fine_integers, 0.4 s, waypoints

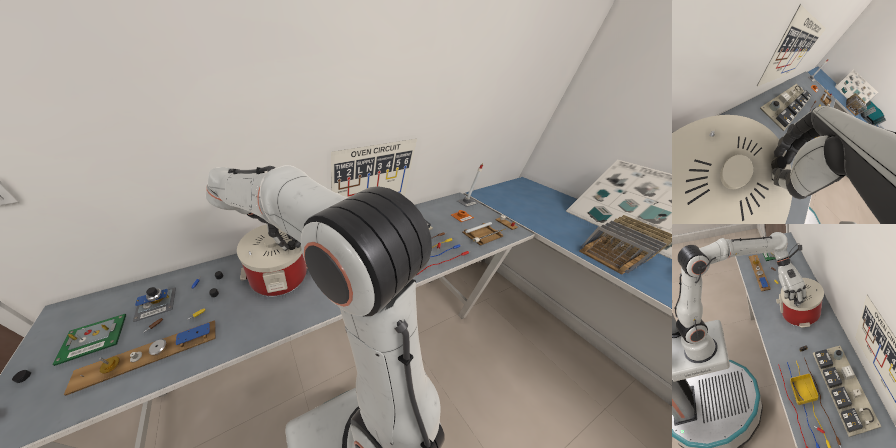R 588 52 176, 0 0 -100, 24 -97 0, 17, tips 21 47 176, 33 86 178, 9 85 177, -15 61 79, -31 59 73. Camera 21 124 682, 73 -30 -61, -38 -92 0
58758,5198,17641,31186,3759,30,1737,2056,4701,17611,3334,8648,17768,902,8488,17746,-1468,6086,7937,-3109,5932,7257

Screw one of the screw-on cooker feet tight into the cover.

59021,5277,17638,31368,-1255,-179,262,2161,4933,17606,3336,8571,17776,901,8411,17755,-1425,6074,7925,-3035,5922,7268
